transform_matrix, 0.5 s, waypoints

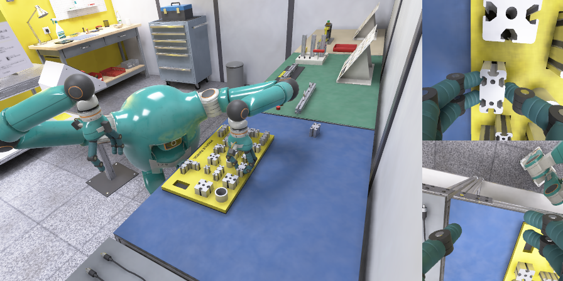R 357 -218 211, 0 1 -100, -79 62 0, 67, tips 0 -43 146, 12 41 147, -12 41 147. L 426 206 45, 3 1 -100, -80 -60 -3, 20, tips 0 19 144, 12 -18 146, -12 -18 146. Base. Camera 1081 -128 655, -79 27 -55, 39 91 -11
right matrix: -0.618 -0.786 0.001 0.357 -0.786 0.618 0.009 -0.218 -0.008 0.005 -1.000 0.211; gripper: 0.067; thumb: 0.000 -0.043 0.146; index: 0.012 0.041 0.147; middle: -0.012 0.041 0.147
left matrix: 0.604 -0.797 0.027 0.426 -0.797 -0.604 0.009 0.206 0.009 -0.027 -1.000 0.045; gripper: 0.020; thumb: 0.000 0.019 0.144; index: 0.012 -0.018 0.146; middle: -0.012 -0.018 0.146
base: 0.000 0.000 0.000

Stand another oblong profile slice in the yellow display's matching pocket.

right matrix: -0.609 -0.793 -0.001 0.356 -0.793 0.609 0.003 -0.218 -0.002 0.003 -1.000 0.211; gripper: 0.068; index: 0.012 0.042 0.147
left matrix: 0.603 -0.797 0.028 0.426 -0.797 -0.603 0.009 0.206 0.010 -0.027 -1.000 0.052; gripper: 0.028; thumb: 0.000 0.023 0.145; index: 0.012 -0.023 0.147; middle: -0.012 -0.023 0.146
